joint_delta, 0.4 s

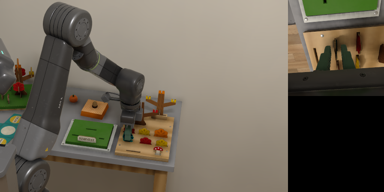R joints 26 37 96 0 48 -115, 438 -252 31, 0 0 -100, 100 -1 0, 20. Torso joints 394. Base. Camera -857 -395 1102, 82 6 -57, 12 -99 6

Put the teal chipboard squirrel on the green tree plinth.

R500500500500500500480 B500500500
